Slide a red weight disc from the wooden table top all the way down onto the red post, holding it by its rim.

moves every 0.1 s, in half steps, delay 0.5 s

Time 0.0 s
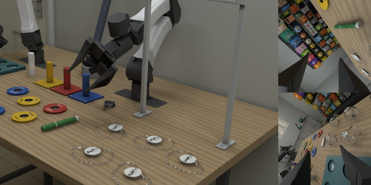C520 R344598651500525403424563516075 L461598532440539431572564473075

hold
L497498510499506496500
L494496522498518487500
L492502536495534474500
L489512546496548461500
L488522551496558451500
L489528553495564446500
L492530550494568445500
L493532548494568442500
L492532546493568443500
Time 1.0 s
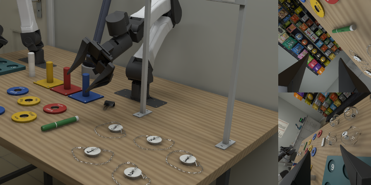C520 R344598651500525403424563516075 L461600536436546439575555463075

L490534544492566446500
L487534540493560450500
L482534533495550456500
L477528522495536469500
L470522510495520484500
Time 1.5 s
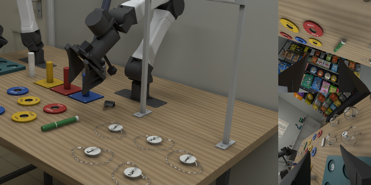C520 R344598651500525403424563516075 L460608549440574471562520424075

L473512500495510494500
hold
hold
L489496496
hold
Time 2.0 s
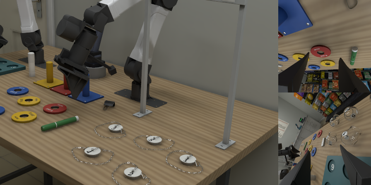C520 R344599651500525403424563516075 L456617557461591489529501404075

hold
L488504494498500501500
L481518494503500500500
L475528493506498498500
L470530493507498500500
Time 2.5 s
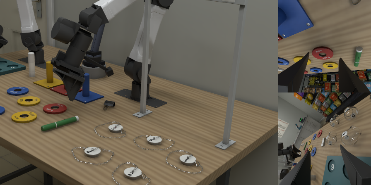C520 R344598651500525403424563516075 L454618558462592489528500404075

L464524489506498501500
L459520488
L458516486
L458512486
L460508487500500503500
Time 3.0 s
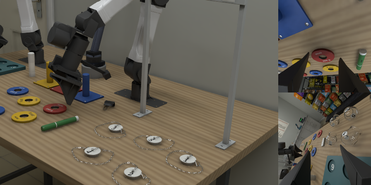C520 R344598651500525403424563516075 L452623557464593492528503404075

L464504489
L471502491
hold
hold
L486498495497498502460
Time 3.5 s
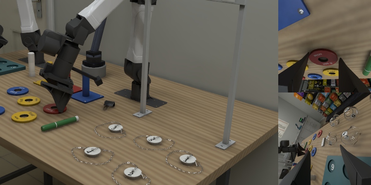C520 R344598651500525403424563516075 L445627555464593493528504404075

L486498495497498502460
L486496495497498502490
L486478498498500504490
L486450505498502507490
L485420521496510511500
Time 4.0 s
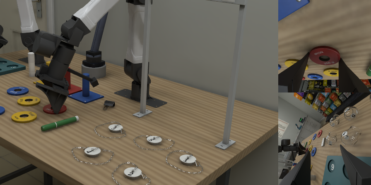C520 R344599651500525403424563516075 L443627554465593494528504404074

L481396539495522516500
L481388559496532518500
L483394575497540520500
L491406589499546518500
L495416598499548516500
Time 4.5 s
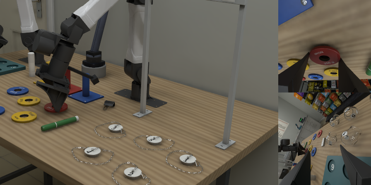C520 R344599651500525403424563516075 L444625556466594495528505404074

L496424602499548516500
L494434604500544517500
L496454595500538517500
L495476584499530516500
L496492565500520513500
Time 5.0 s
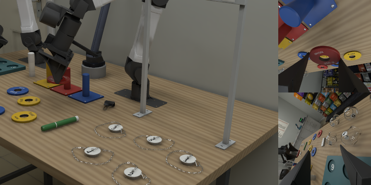C520 R344599651500525403424563516075 L445605575459591507495506400074

L496504548500512510500
L494504529499506508500
hold
L486490505500500510500
hold
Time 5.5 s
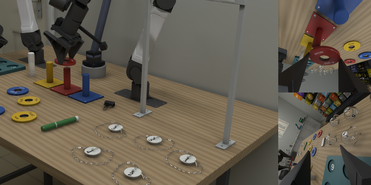C520 R344599651500525403424563516075 L446599594458589519468505405074

hold
L484496502503498510500
L487506502504498512500
L485514503506500511500
L484516505503500508500
L481512504502500506500
L478510504
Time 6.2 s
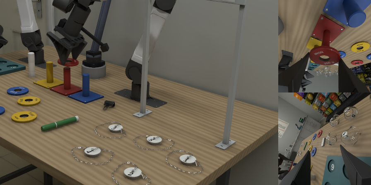C520 R344598651500525403424563516075 L447601599459589520464505407074

L480508503498498501500
L482508503495500494500
L484504502494500492500
hold
hold
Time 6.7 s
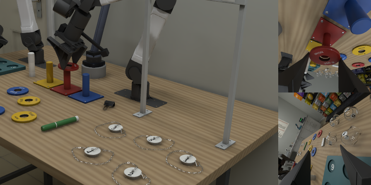C520 R344598651500525403424563516075 L447606599459589521464506407074

hold
L488508501497498500500
L491532502496498495500
L493552500496498495500
L494558499
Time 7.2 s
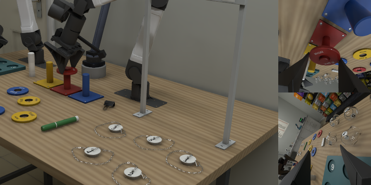C520 R344598651500525403424563516075 L446609600465592519464505407074

L492554499
L492546499
L493534500
L493522500
L493514500
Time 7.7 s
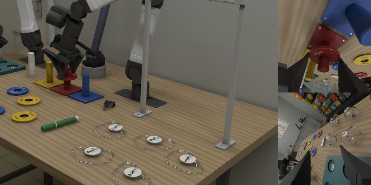C520 R344598651500525403424563516075 L446616600469594517465505407074

L493510500
hold
L493504500
hold
hold
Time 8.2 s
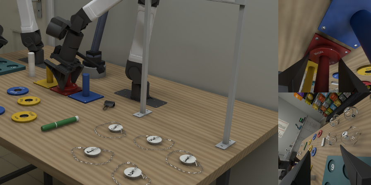C520 R344599651500525403424563516075 L446625600469594517465505407074

L493504500500500503510
hold
L496492498
L502470496
L506436495
L503402498
L502382496
L510378493501500504500
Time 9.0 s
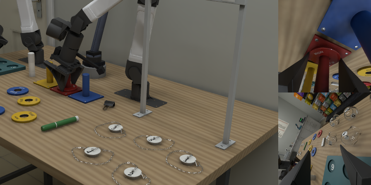C520 R344599651500525403424563516075 L446625600469594517465505407075

L520392490
L522416489
L518444491
L510468497
hold
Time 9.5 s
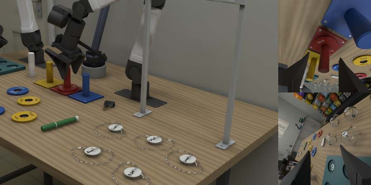C520 R344598651500525403424563516075 L448608599469593517465505407075

hold
hold
hold
hold
hold
